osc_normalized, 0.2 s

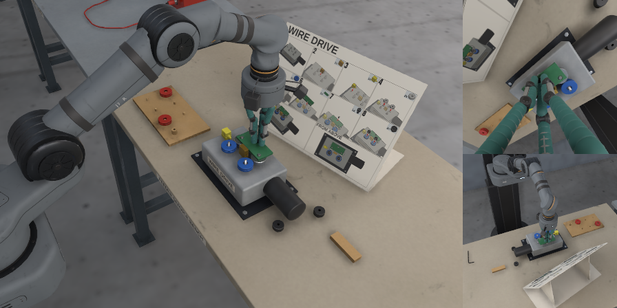R 686 82 106, 1 0 -100, 4 -100 0, 9. Base. Camera 161 -584 877, 39 60 -70, 84 -54 2

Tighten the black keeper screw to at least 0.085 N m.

[-0.005, 0.003, 0.000, 0.002, 0.001, -0.008, 0.63, 0.000, 0.000, 0.000]
